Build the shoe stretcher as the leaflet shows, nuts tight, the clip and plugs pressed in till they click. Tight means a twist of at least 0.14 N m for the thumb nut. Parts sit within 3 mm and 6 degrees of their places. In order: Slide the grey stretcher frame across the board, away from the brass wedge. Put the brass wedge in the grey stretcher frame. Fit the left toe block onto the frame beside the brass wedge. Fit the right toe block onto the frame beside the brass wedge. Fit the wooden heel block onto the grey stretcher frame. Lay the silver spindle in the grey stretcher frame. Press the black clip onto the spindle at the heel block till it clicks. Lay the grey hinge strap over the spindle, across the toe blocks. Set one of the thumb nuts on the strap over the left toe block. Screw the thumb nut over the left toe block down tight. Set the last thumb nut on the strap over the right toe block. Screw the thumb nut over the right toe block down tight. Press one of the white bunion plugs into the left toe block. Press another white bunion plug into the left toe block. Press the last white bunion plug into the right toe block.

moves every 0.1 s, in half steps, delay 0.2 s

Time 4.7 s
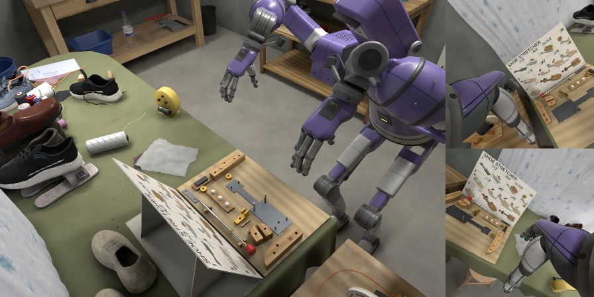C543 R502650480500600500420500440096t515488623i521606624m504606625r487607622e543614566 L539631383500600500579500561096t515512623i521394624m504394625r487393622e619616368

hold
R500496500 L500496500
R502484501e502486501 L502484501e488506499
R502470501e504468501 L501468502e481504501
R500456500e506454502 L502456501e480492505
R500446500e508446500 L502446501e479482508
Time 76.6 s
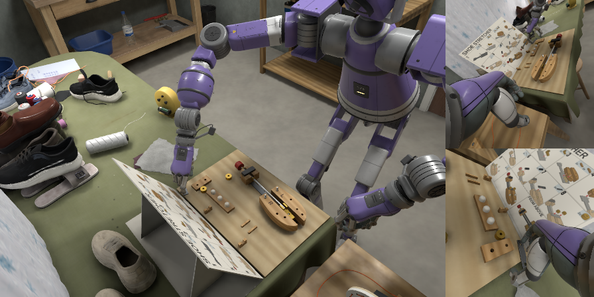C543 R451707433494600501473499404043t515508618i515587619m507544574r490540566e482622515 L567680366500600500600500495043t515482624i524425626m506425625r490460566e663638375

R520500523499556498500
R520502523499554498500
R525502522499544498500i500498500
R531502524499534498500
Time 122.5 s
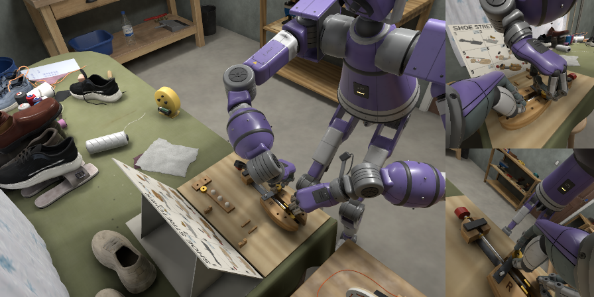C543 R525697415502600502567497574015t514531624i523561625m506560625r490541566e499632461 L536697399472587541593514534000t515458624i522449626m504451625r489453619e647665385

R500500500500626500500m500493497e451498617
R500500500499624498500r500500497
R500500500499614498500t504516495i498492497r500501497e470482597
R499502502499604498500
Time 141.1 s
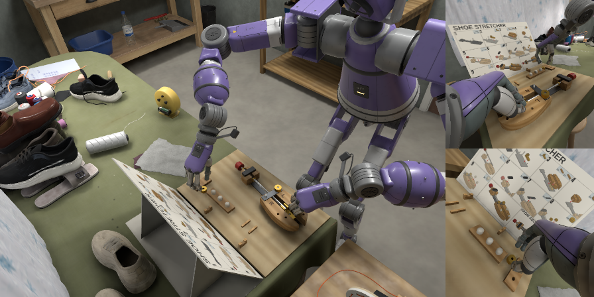C543 R465700425498600497442497418031t514524624i523570625m506570626r490540566e482625516 L536697399472587541593514534000t515459624i522449626m504451625r489454619e647665385

R501516498
R500504500t500504500i500495500m500494500
Rt500505500i500495500m500494500
Rt500505500i500495500m500494500
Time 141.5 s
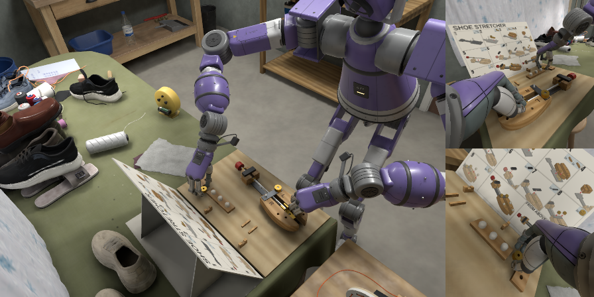C543 R465706425499600497442497419025t515526625i523566625m506565626r490540566e483628515 L536697399472587540593514534000t515459624i522449626m504451625r489454619e647665385

Rt500506500i500495500m500494500
Rt500508499i500495500m500494499
Rt500503499i500495500m500499499
hold
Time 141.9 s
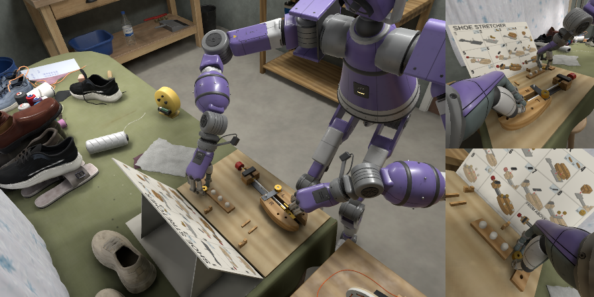C543 R465706425499600497442497419017t515527625i524560625m506559626r490540566e483628515 L536697399472587541593514534000t515459624i522449626m504451625r489454619e647665385

Rt501513497i499497499m500494498r500500499
R498502499t502522494i499494497m500490496r500500497
R498484499t503528491i498491496m499488495
R501462498499498502500i498490496r500500497
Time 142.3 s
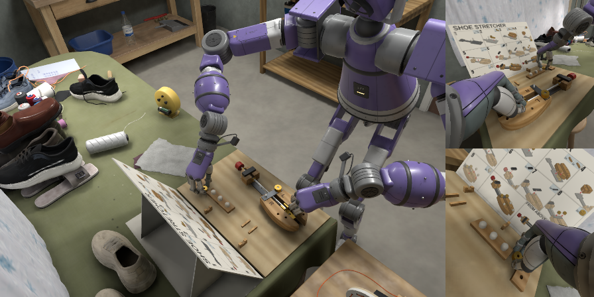C543 R465706425499600497442497419016t514527625i524557626m506558626r490540566e483628515 L536697399472587541593514534000t515459624i522449626m504451625r489454619e647665385

R509438496499490502500t502524492r500500497
R521430494500476500500t501523492m500488494e497458518
R528446489501452498500r500500497
R532474489501430498500
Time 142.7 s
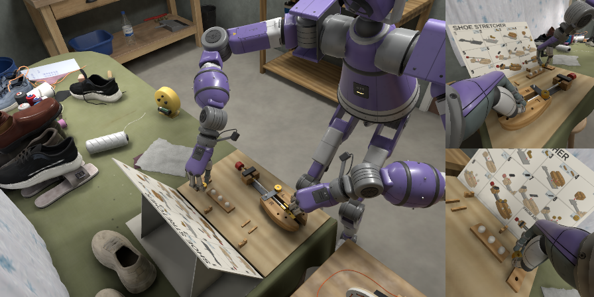C543 R465700425498600497444496417012t516531625i524558625m505557626r490540562e483625517 L536697399472587541593514534000t515459624i522449626m504451625r489454618e647665385

R532492489500424500500t500523492r500501497e497476489
R533496487498428499500e497486482
R536498485500428500500e497500474
R538502484500426500500r500501499e498518470
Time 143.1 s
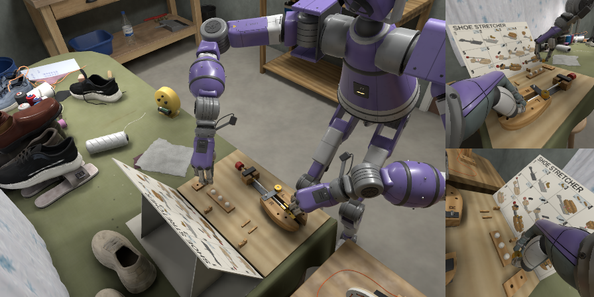C543 R472692423500600497483497402012t516531625i524558625m505557626r490540559e482618517 L536697399472587541593514534000t515459624i522449626m504451625r489454619e647665385

R540500483498422499500e499528460
R544502484498418499500e501532452
R544500484500416500500i498489495r500501499e503528438
R546500484500416500500e506522431
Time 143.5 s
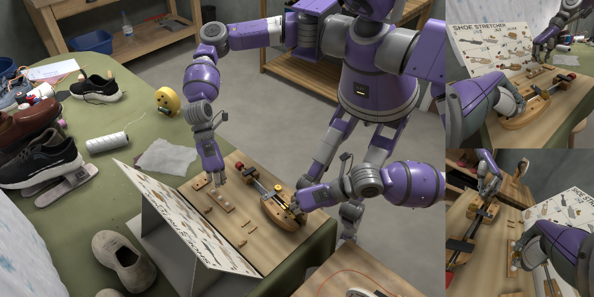C543 R479692420501600497534497406012t516531625i524558625m505557626r490542557e481621511 L536697399472587541593514534000t515459624i522449626m504451625r489454619e647665385

R544500484500416500500e509516419
R545502482500416500500e515512413
R545502482500418500500t499523492i497490496e520510410
R544502484500418500500e526508412
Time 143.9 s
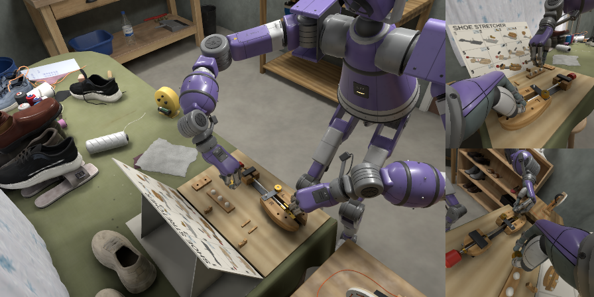C543 R489692417503600498581496441011t516530625i524557625m505557626r490543556e483625497 L536697399472587541593514534000t515459624i522449626m504451625r489454619e647665385

R544500484500416500500e532504405
R544500484500418500500e537500409
R544502484501418502500e542500412
R542500483499418502500e546498420
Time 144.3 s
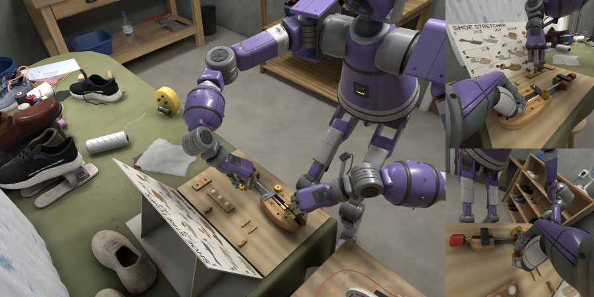C543 R500692413505600500600495504012t515530625i523557625m505557626r490543556e490627474 L536697399472587540593514534000t515459624i522449626m504451625r489454618e647665385

R544500484500418500500e550496423
R544500484500416500500e552494428
R542506485500424500500
R531514488499444502500
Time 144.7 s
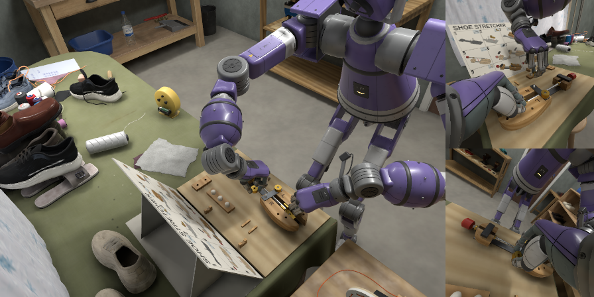C543 R507692411504600501585496552012t515530625i523557625m505557626r490543556e497627462 L536697399472587541593514534000t515459624i522449626m504451625r489454618e647665385

R521518494500464500500
R507510496502484501500 Lt501496499
hold
Lt501497499
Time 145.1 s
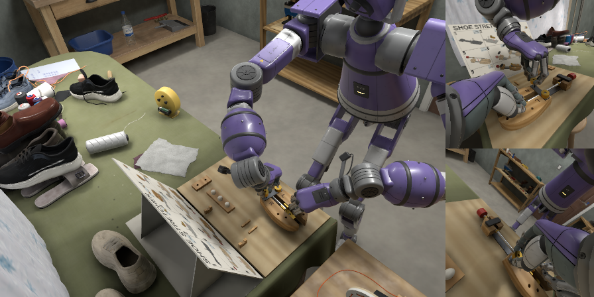C543 R514694408503600502556496583012t515530625i523557625m505557626r490543556e505627453 L536697399472587541593514534000t515459624i522449626m504451625r489454618e647665385

hold
R500502500498500499500
R502504501498500501500
R501506502
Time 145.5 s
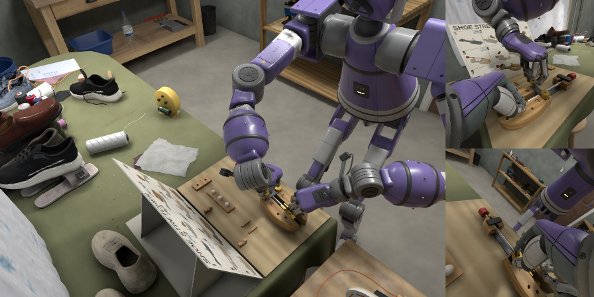C543 R514694408502600503554496584012t515530625i523557625m505557626r490543556e506628452 L536697399472587541593514534000t515459624i522449626m504451625r489454618e647665385

R502508501
R500508500t499522493
hold
hold
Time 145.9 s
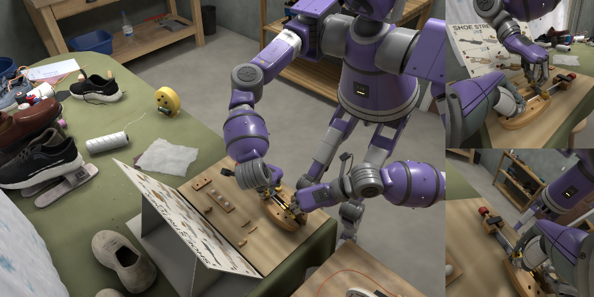C543 R515696409502600502554497584012t515530625i523557625m505557626r490543556e505628453 L536697399472587541593514534000t515459624i522449626m504451625r489454618e647665385

hold
R499504498500506500500
R499508498500516500500
R499508498500548500500
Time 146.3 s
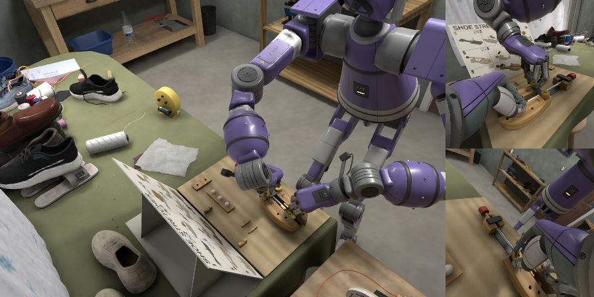C543 R515696408502600502555497583012t514530625i523557625m505557626r490543556e505628453 L536697399472587541593514534000t515459624i522449626m504451625r489454618e647665385

R501504498500578500500t500520493i499490497e460506543
R499504498500602500500m500488494
R499504498498610499500t501520494e437504588
R498504499499614498500
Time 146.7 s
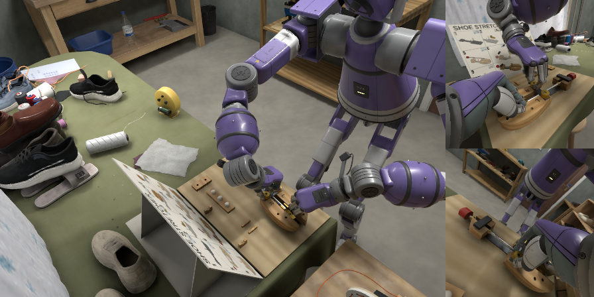C543 R515697408502600501587497548011t513531624i525557625m505557626r490543556e498630461 L536697399472587541593514534000t515459624i522449626m504451625r489454619e647665385

R498504499499616498500e444498607
R498504499499616498500
R498504499499612498500
R498504499499600498500t503520493e474476576
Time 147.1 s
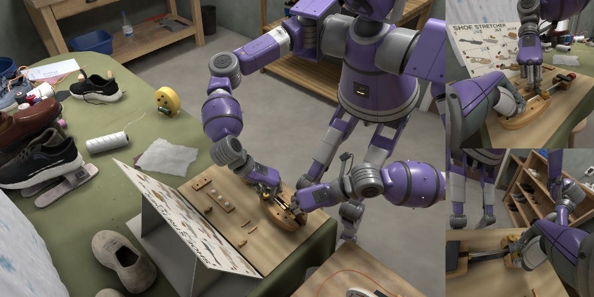C543 R515697408503600499598497481011t512531625i525557625m505557626r490543556e489630477 L536697399472587541593514534000t515459624i522449626m504451625r489454619e647665385

R496504499500584500500
R496504499500576500500e488446528
R498504501499568498500
R499504502499560498500e496476515
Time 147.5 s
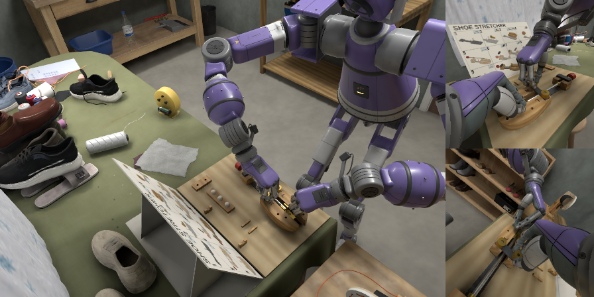C543 R515697408501600497560497420011t514531624i525557625m505557626r490543556e483622493 L536697399472587541593514534000t515459624i522449626m504451625r489453619e647665385

R501504502501554498500e497518524
R501504502501556498500e501554532
R501506502502572501500t503519494i497490496e509586532
R499506502502592501500
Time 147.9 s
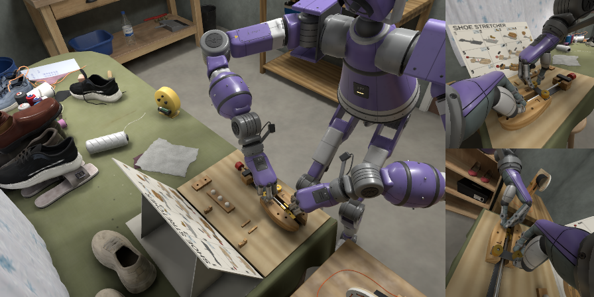C543 R515697408501600496529496404011t513531624i525557625m505558626r490543556e482620496 L536697399472587541593514534000t515459624i522449626m504451625r489454618e647665385

R499504502500608500500
R500504500498614499500
R500504500498616499500e535560429
R500504500500614500500t503517495i497491496m500489495e538544411
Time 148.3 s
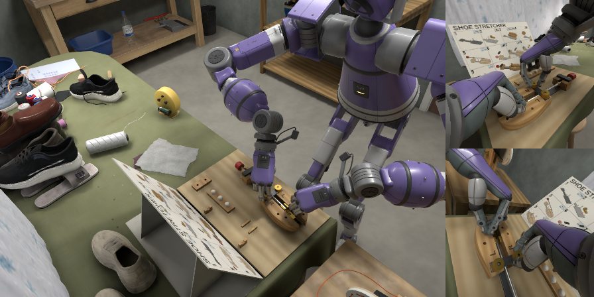C543 R515697408499600497455496411011t513531624i524557625m505558626r490543556e486639496 L536697399472587541593514534000t515459624i522449626m504451625r489454618e647665385

R502504501502586501500t501508498i499496498m500495498
R503502503501546502500t499500500i501500500m500501500
R501502502501484502500t500499500i501501500m500501500e493490510
R501502502502430501500t500498500i500501500m500501500
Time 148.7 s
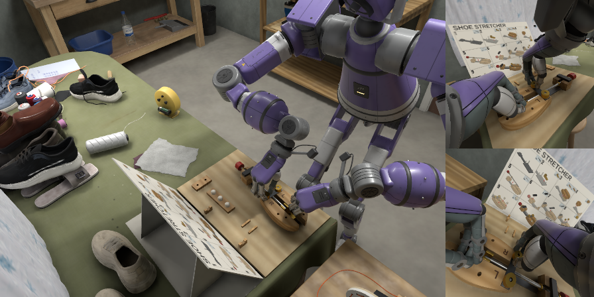C543 R515697408497600497414496449013t514530625i524558625m505558626r490543556e492645484 L536697399472587541593514534000t515459624i522449626m504451625r489454618e647665385

R499502502500396500500t500498500i499502500m500501500e457448583
R500502500500386500500t500496500i499503500m500504500
R502500501500390500500t501497500i499507500m500509500r500498504
R502500501501396498500t501499500i499507499m501508499r500499505e479436536
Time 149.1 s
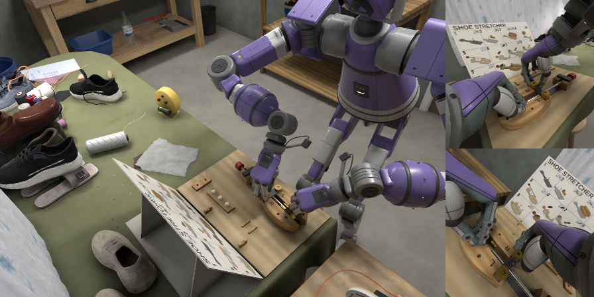C543 R514697408498600497449496414018t513528625i525561626m505561626r490543556e487640492 L536697399472587541593514534000t515459624i522449626m504451625r489454618e647665385

R498500499499406498500i499504500m501504500r500500506e483424508
R497498497498422499500t501501500m501500500r500499506
R496498499498438499500i500499500m500498500
R496498499500442500500r500499503
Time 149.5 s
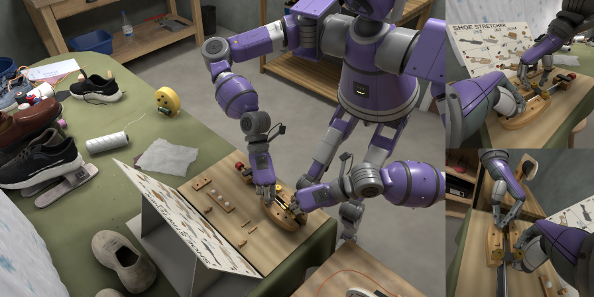C543 R515697409500600496516496401027t514526625i523568625m506568626r490542562e483627499 L536697399472587541593514534000t515459624i522449626m504451625r489454618e647665385

R495500496500440500500e503504482
R499502496502434501500r500500501e508548488
R502502499500428500500e513570483
R502500501500420500500
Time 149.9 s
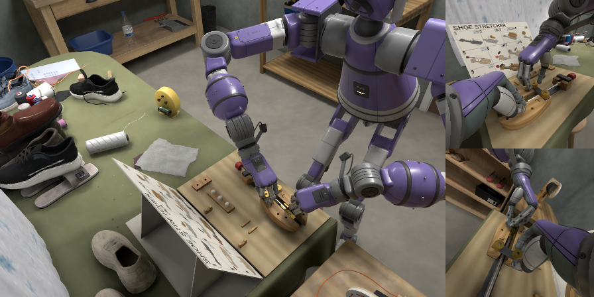C543 R514697408501600497555496417025t515527625i524567625m506567626r490540566e482621495 L536697399472587541593514534000t515459624i522449626m504451625r489454618e647665385

R498500499500406500500
R499502496500390500500
R501502496500386500500
R501500498501386502500e550496385
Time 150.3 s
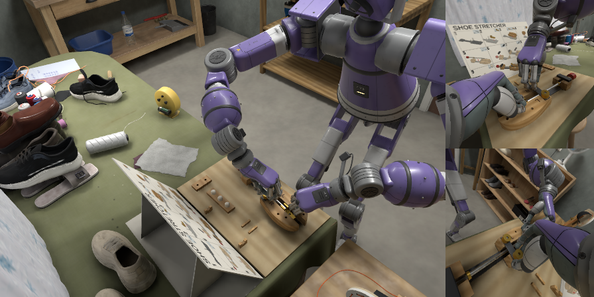C543 R514697408503600498593496463025t515527625i524567625m506567626r490540566e486632488 L536697399472587540593514534000t515459624i522449626m504451625r489454618e647665385

R501500498501386502500e557480390
R499500498501386502500t500505500i500497501m500495500
R499500498501386504500t500506500i500496501e564482410
R499500498501402504500t500506500i500495500m500494500
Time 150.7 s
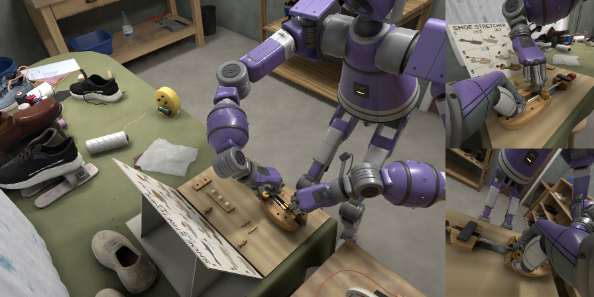C543 R515697408505600501586496550023t515528625i524566625m506566626r490540566e499632461 L536697399472587541593514534000t515459624i522449626m504451625r489454618e647665385

R499502498501446504500t500500499i500493499m500494499
R498504499i500493499m500494499
R498504501501496504500t499503499i500498500m500499500
R496502499499516502500t500511498i499499499m500498499r500500499
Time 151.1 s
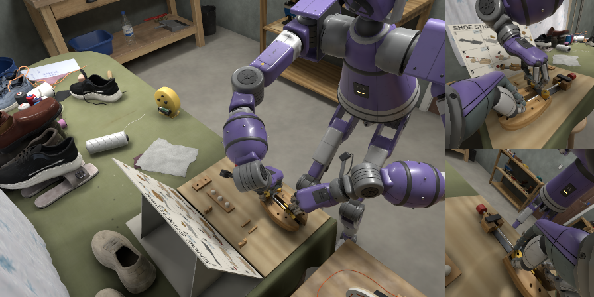C543 R515697408503600502556496582016t516529625i524561626m506559625r490540566e505630453 L536697399472587541593514534000t515459624i522449626m504451625r489454618e647665385

R496502499499564502500t501518496i499496498m500496498r500500497
R498504499500606500500t501522493i498492497m500492496e444508569
R498504501501622498500t502520494m500491496r500500497 Lt500497499
R499502502501628498500i498491497m499490496r500500497e430506613
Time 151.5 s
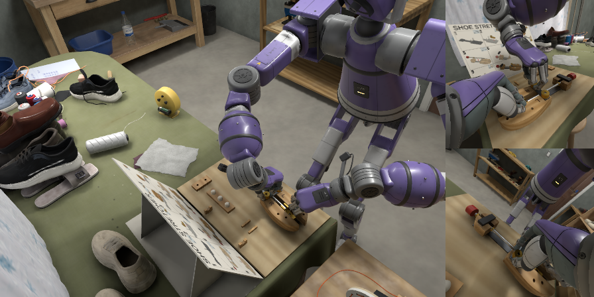C543 R515697408502600501577498564013t515532624i524560625m506560625r490540564e503631456 L536697399472587541593514534000t515459624i522449626m504451625r489454618e647665385

R499502502501630498500t503519494
R499502502499622498500r500500497e449494618
R500502500499614498500
R500502500498604499500t504519494r500501497e472466581
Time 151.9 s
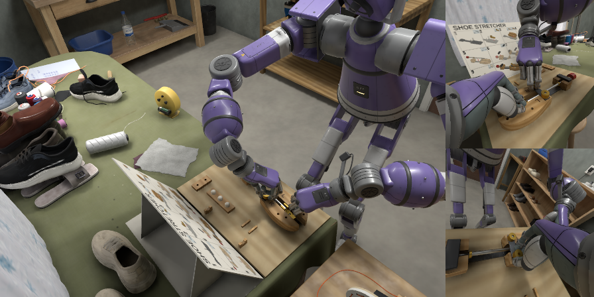C543 R515697408503600499598497480012t515532624i523560625m506559625r490540561e489632477 L536697399472587541593514534000t514459624i522449626m504450625r489454618e647665385

R500502500498592499500
R500502500498574499500
R502502501499564498500i499490497r500501498
R502502501501560498500e497504524
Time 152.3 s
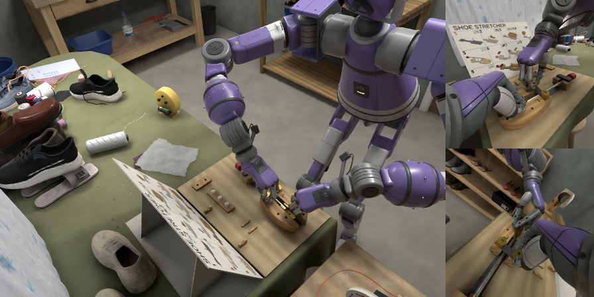C543 R515697408501600497562497422012t516532624i523560625m505559625r490541558e483626494 L536697399472587541593514534000t514458624i522449626m504450625r489454618e647665385

R504502501501566498500e503548532 Lt501497499
R504504499501576498500e513584533
R502502499501580498500e522596523
R501502498500594500500
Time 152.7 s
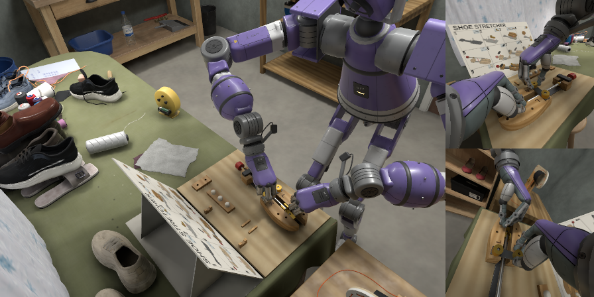C543 R515697408500600496522496402012t515532624i524559625m505559625r490542556e483627499 L536697399472587541593514534000t515459624i522449626m504450625r489454618e647665385

R501504498500610500500
R501502498500626500500
R501502498500628500500t504518494i498492497r500501500e546556405
R501502498500602500500t502509498i499496499m500496498
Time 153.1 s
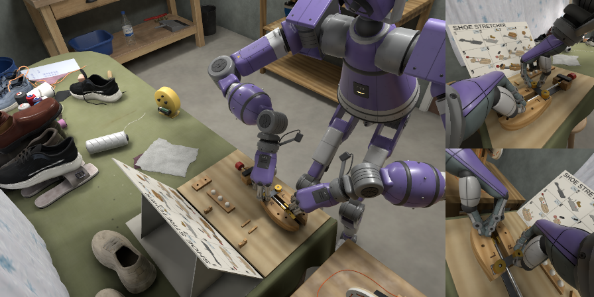C543 R515697408499600497454496411012t515532624i524559625m505559625r490542556e488644499 L536697399472587540593514534000t515459624i522449626m504451625r489454618e647665385

R501500498499556502500t499500500i500501500m500501500r500499500
R500500500502494501500t500499500r500499500
R500500500502436501500t501499500i500502500m500501500e467466549
R499500502502398501500t501498500i500502500m500502500
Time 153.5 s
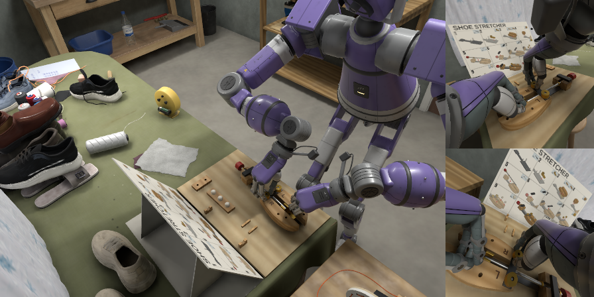C543 R515697408497600496414496450015t514531625i524560626m505560626r490542556e495653485 L536697399472587541593514534000t515459624i522449626m504451625r489454618e647665385

R499500502502386501500t500497500i500503500m500503500 Lt501496499
R499500502502392501500t500496499i500505500m500506499r500499504e468442561
R500500500500400500500t500498500r500499505e473434536
R498500499499404498500m501503500r500498506 Lt501497499
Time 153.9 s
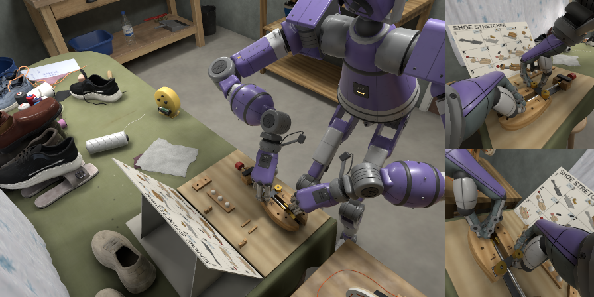C543 R515697408498600497465496406020t515528625i524563626m505563626r490542556e488644497 L536697399472587541593514534000t515458624i522449626m504450625r489454618e647665385

R496500499501416498500r500499506
R494500498500426500500t500501500i499500500r500500505
R497500497500430500500
R497500497501428498500e501492467
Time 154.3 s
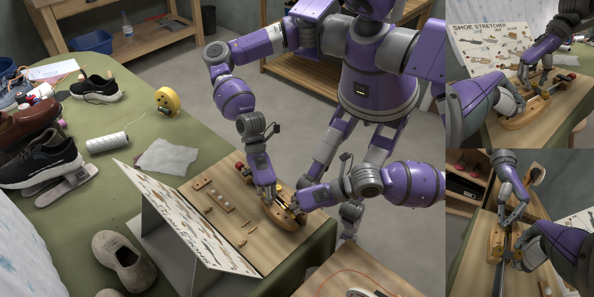C543 R515697409500600497529497404025t515526625i524566626m506567625r490540564e484632502 L536697399472587541593514534000t515458624i522449626m504450625r489454618e647665385

R497500497500422500500
R501500498500418500500e511512447 L504514501
R502502499500406500500
R501500496500394500500
